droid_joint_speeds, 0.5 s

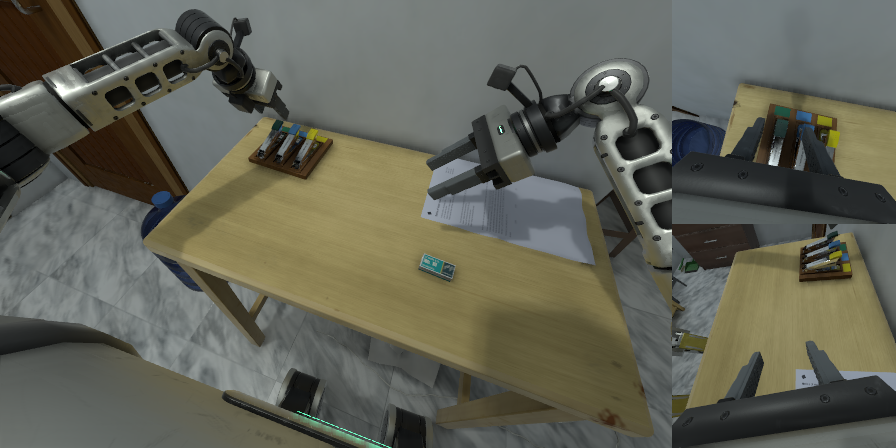R joints 51 23 -38 87 -94 90 -52, 479 -32 113, -10 70 -71, 99 13 0, 60. L joints 65 54 -62 85 -118 63 23, 610 328 95, 58 -7 -81, -11 -99 0, 52. Torso joints 304. Base. Head 18 52. Camera 111 23 420, 58 18 -79, 30 -95 0

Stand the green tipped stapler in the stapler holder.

[0.00, 0.00, 0.00, -0.01, 0.00, 0.00, 0.00, 0.46, 0.08, 0.29, 0.11, 0.44, 0.14, 0.25, 0.12, 0.45, 0.000, 0.000, 0.000, 0.000, 0.00, 0.00]
